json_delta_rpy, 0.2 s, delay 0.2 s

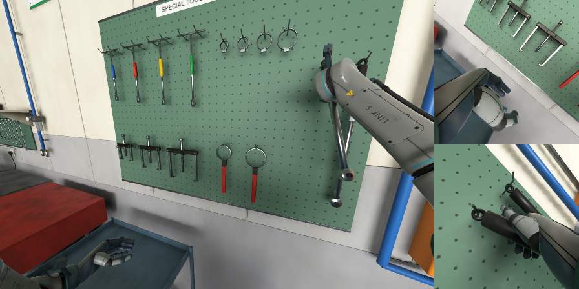R 705 -375 1636, 100 8 -5, 8 -100 5, 0, tips 66 96 78, 21 45 88, 5 36 81, -11 34 76, -28 42 73. L 569 305 1082, 36 -90 -25, -93 -37 1, 42, tips 15 -19 122, 21 -76 123, 4 -76 123, -13 -76 119, -28 -78 107. Camera 145 -2 1553, 98 -1 -21, -1 -100 0

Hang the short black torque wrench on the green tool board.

{"right": {"position": {"x": 1.8, "y": 0.0, "z": -0.1}, "rotation": {"roll": 0.8, "pitch": -0.4, "yaw": 0.1}}}
